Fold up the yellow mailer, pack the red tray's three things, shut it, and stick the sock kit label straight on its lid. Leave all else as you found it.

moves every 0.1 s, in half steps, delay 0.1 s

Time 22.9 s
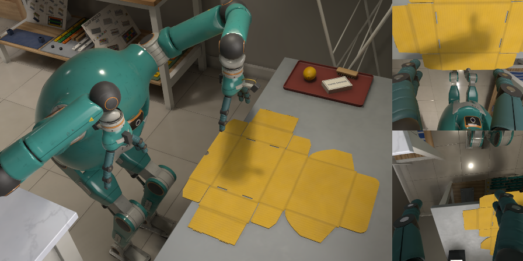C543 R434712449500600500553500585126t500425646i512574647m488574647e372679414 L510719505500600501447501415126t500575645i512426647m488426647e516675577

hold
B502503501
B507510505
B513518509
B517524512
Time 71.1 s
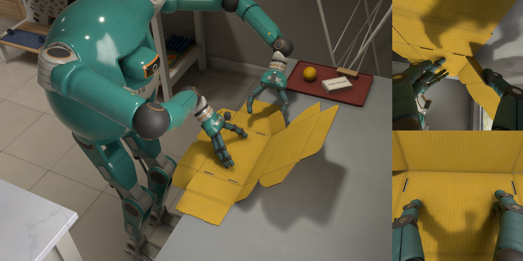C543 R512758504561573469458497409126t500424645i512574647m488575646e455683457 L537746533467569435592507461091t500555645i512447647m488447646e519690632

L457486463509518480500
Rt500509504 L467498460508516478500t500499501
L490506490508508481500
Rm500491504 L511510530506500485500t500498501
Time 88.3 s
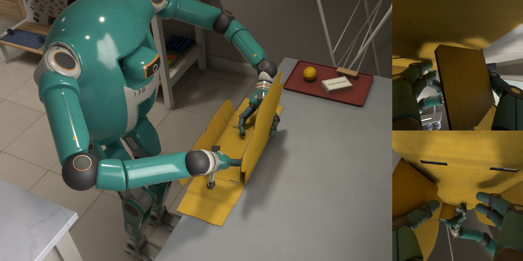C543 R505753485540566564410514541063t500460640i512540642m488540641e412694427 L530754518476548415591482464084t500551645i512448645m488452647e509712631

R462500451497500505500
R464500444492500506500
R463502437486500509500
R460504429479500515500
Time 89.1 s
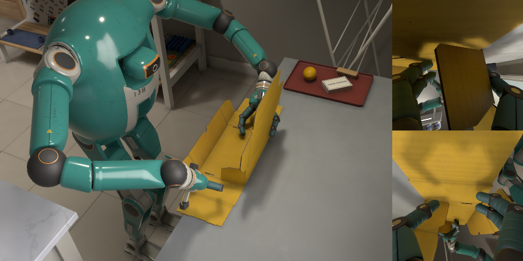C543 R484754459529583547409509540063t500459640i512540642m488540641e397680421 L530754518476548416591482464084t500551646i512448645m488452647e509712631

R421504514496500508500
R420512529509498498500
R424518540518498490500
R429520549525498487500
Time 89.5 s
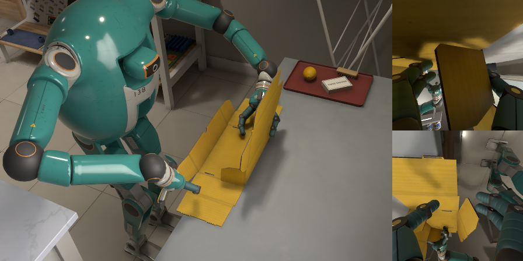C543 R467754461524587544408506539063t500459640i512540642m488540641e385674420 L530754518476548415591482464084t500551646i512449645m488452647e509712631

R430520553529500481500
R428518551531500477500
R441514548525500480500
R465510549
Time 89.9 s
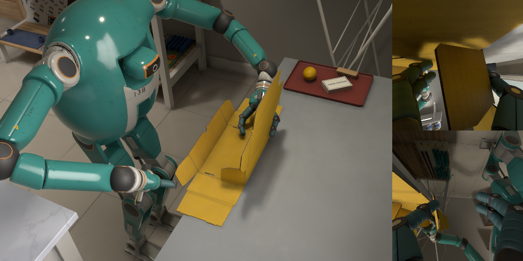C543 R452758471533574558409510540063t500459640i512540642m488540641e369674422 L530754518476548416591482464084t500551646i512449645m488452647e509712631

R490506547503500497500
R508502538
R515502524
hold
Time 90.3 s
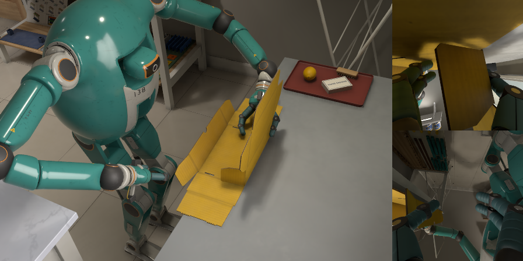C543 R446759482539567564410513541063t500459640i512540642m488540641e367676422 L530754518476548416591482464084t500551646i512449645m488452647e509712631

hold
hold
hold
hold
R503502497e506494498
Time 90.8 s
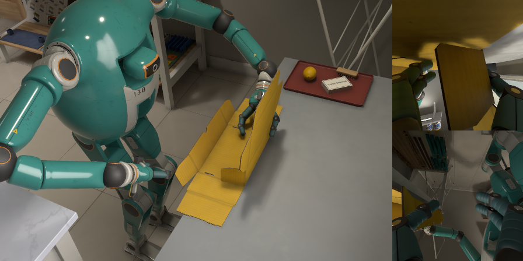C543 R447759483539567564410513541064t500459640i512540642m488540641e368677422 L530754518476548416591482464084t500551646i512449645m488452647e509712631

hold
hold
hold
R527502486
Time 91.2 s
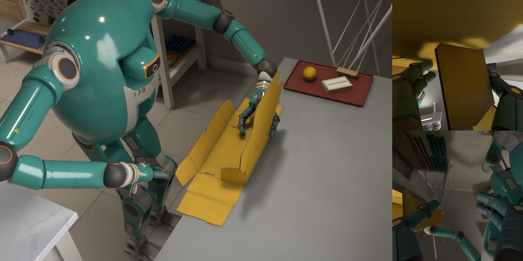C543 R447759483539567564410513541064t500459640i512540642m488540641e369676422 L530754518476548416591482464084t500551646i512449645m488452647e509712631

R552504472
R560504466502498499500
R558504463
R559502467499500498500
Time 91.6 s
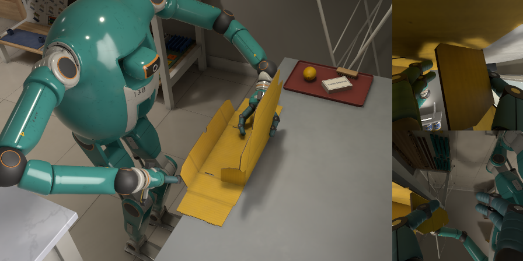C543 R457760477538566564410513541063t500459640i512540642m488540641e373680421 L530754518476548416591482464084t500551646i512449645m488452647e509712631

R559502474
R562502488
R565502501
R561502517
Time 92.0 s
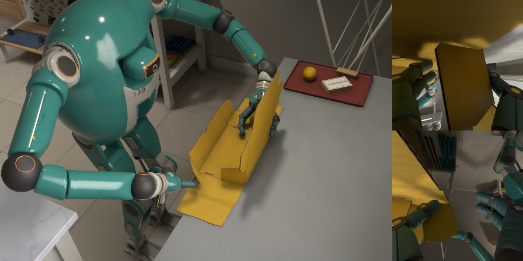C543 R470760473539566564410514541063t500459640i512540642m488540641e381685421 L530754518476548416591482464084t500551646i512449645m488452647e509712631

R555502532
R546502543
R535502552
R521502560t500499501
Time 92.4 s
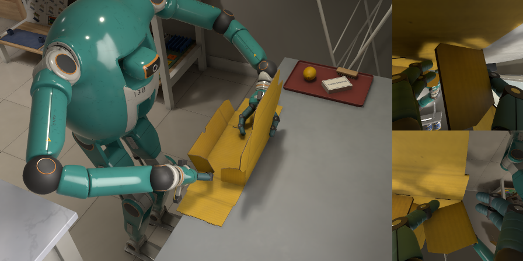C543 R481760481539566564410514541063t500459640i512540642m488540641e393689422 L530754518476548416591482464084t500551646i512449645m488452647e509712631

R510502562503498500500
R493500560
R482500551501500502500
R497492513498512504500e511472494
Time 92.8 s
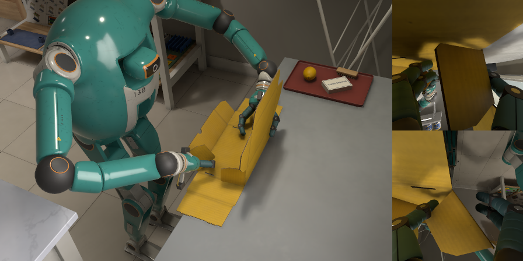C543 R482760494538566565409513540065t500457641i512540642m488540641e399690423 L530754518476548416591482464084t500551646i512449645m488452647e509712631

R518484472497526505500t500501499e506458492
R523480458498536510500t500501499
R516480466502542512500t500501499e492468494
R512480474503546513500e476496496
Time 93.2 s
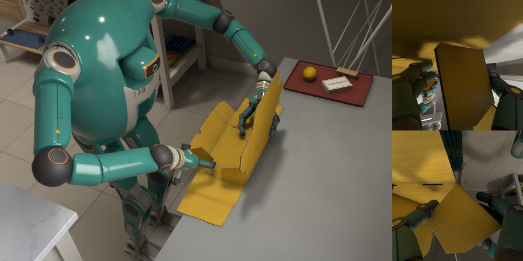C543 R484757490547569555419509558065t500458640i512540642m488541641e401682421 L530754518476548416591482464084t500551646i512449645m488452647e509712631

R511474475505548512500
R497482461498532504500t500502500m500494500
R477502447488510495500t500503500m500491500
R463516440481498492500m500493500
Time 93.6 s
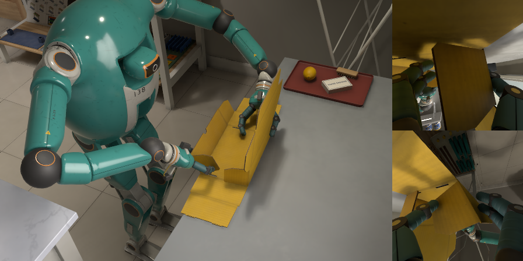C543 R484753482557572541437506577066t500458640i512540642m488543642e394682421 L530754518476548415591482464084t500551646i512450645m488452647e509712631

R462522438481496492500t500501500
R466524440480494491500t500499500m500500499e459478497
R468524439476494493500t500499500m500502500
R469522437476498493500
